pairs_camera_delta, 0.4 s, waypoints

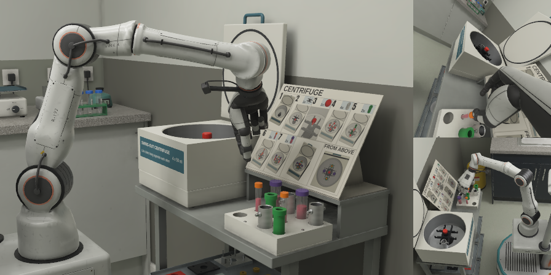R 105 38 1488, 13 97 21, -8 -20 98, 25, tips 21 35 176, 22 99 178, 9 62 105, -14 57 94, -30 55 84. Base. Camera 531, 0 -98 -19

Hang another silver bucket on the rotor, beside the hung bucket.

position x=+43 y=+60 z=-114 rotation rx=-0.3 ry=+1.2 rz=-0.9 grip=+1 thumb thumb_x=+0 thumb_y=+0 thumb_z=+0 index index_x=+0 index_y=+0 index_z=+0 middle middle_x=+0 middle_y=+0 middle_z=-1 ring ring_x=+0 ring_y=+0 ring_z=+0 little little_x=+0 little_y=+0 little_z=+0 | base forward=+0 left=+0 turn_left=+0.0
